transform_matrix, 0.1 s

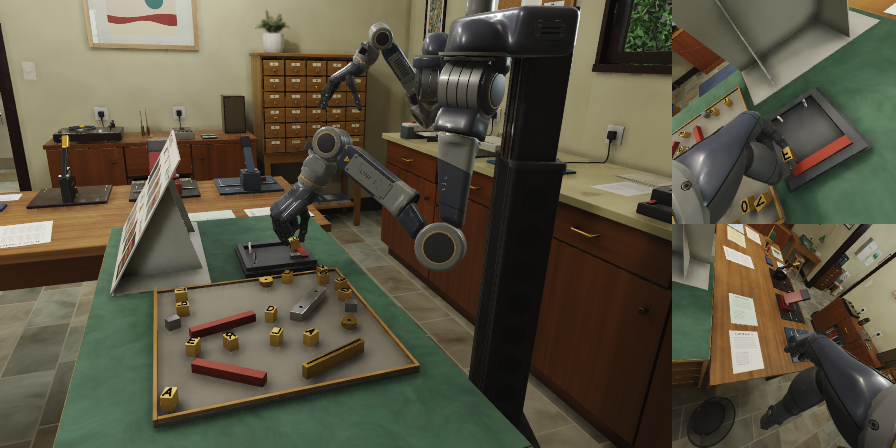R 340 -401 312, 0 -1 -100, 97 -26 0, 96, tips 15 -12 123, 21 106 124, 4 106 125, -13 107 122, -28 104 102. L 427 144 66, -12 -21 -97, -93 -31 18, 8, tips 15 -30 124, 15 -62 125, 7 -45 63, -10 -42 56, -22 -42 51. Base. Camera 297 1156 446, 3 -95 -32, -100 -4 2
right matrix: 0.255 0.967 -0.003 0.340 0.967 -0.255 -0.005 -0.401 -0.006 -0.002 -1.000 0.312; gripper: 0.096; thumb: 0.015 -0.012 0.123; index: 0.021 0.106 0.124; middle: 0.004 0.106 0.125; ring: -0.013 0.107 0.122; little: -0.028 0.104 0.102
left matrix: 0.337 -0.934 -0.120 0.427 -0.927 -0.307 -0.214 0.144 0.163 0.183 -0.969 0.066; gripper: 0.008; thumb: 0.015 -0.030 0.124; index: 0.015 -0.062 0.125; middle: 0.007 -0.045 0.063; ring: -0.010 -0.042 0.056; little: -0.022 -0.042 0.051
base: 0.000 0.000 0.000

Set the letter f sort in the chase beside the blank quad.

right matrix: 0.255 0.967 -0.003 0.340 0.967 -0.255 -0.004 -0.401 -0.005 -0.002 -1.000 0.312
left matrix: 0.386 -0.915 -0.115 0.433 -0.907 -0.353 -0.229 0.132 0.170 0.192 -0.967 0.066; gripper: 0.000; thumb: 0.016 -0.045 0.120; index: 0.017 -0.047 0.120; little: -0.021 -0.041 0.051
